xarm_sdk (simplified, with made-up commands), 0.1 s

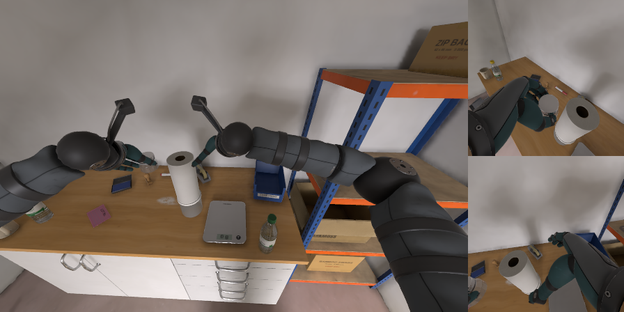R 565 51 350, 33 61 -72, 89 -46 2, 96, tips 15 -21 118, 21 114 120, 4 114 120, -13 115 117, -28 110 98. L 547 234 342, 54 -35 -77, -55 -83 -1, 40, tips 15 -19 124, 21 -72 125, 4 -76 125, -12 -70 122, -28 -71 109. Camera 144 -4 616, 83 -6 -56, -7 -100 0
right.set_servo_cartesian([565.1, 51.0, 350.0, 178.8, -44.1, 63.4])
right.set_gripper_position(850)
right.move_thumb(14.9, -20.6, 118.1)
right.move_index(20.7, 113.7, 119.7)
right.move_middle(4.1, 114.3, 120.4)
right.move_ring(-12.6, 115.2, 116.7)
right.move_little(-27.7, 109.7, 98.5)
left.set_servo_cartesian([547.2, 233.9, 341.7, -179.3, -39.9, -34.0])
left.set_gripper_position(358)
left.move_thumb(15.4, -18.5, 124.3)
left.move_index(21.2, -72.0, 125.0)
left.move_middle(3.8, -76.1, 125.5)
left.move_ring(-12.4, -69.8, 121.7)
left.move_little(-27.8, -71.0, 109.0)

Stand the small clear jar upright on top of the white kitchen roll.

right.set_servo_cartesian([565.5, 50.4, 349.6, 178.9, -44.0, 63.4])
right.move_thumb(14.8, -20.7, 118.1)
right.move_index(20.8, 113.7, 119.7)
right.move_middle(4.1, 114.4, 120.4)
right.move_ring(-12.5, 115.3, 116.6)
right.move_little(-28.4, 112.0, 96.0)
left.set_servo_cartesian([577.9, 210.5, 358.7, -178.8, -39.6, -34.7])
left.set_gripper_position(228)
left.move_thumb(15.4, -32.2, 122.1)
left.move_index(21.0, -66.1, 124.0)
left.move_middle(4.1, -69.3, 124.0)
left.move_ring(-12.3, -69.1, 121.6)
left.move_little(-27.8, -71.4, 109.0)
